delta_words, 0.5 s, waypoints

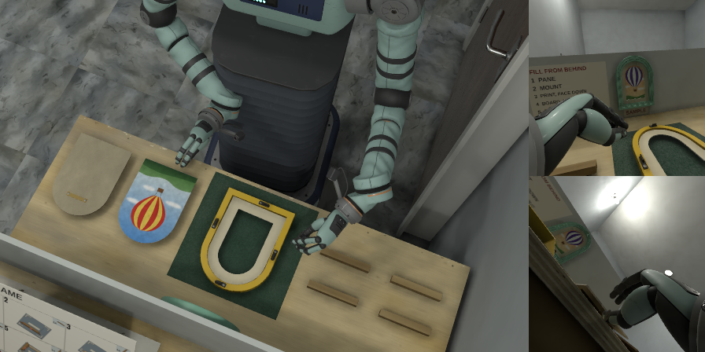R -142 1552 673, -53 37 -76, -14 -93 -35, 21, tips 12 22 105, 18 56 105, 4 56 105. L 121 1463 449, -76 64 -10, 18 36 92, 0, tips 11 -35 103, 19 -41 105, 3 -41 105. Base. Camera 1577, 3 92 38, 100 -3 0

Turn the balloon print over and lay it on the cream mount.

R left 11 down 4 near 28 close 7t500505500i500496500m500495500 L right 0t501499499i500502500m500501500 B500500500
